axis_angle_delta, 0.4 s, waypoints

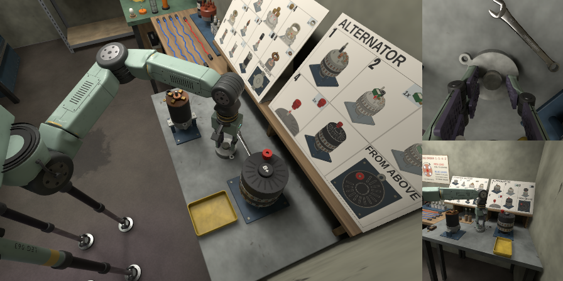R 740 -12 47, 0 -1 -100, 65 -76 0, 37. Base. Camera 562 -398 679, 17 54 -82, 93 -35 -4

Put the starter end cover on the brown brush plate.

position: 0.0 0.0 -0.3; rotation: 0.00 0.00 -1.00 1.0; gripper: 1.7
base: 0.0 0.0 0.0
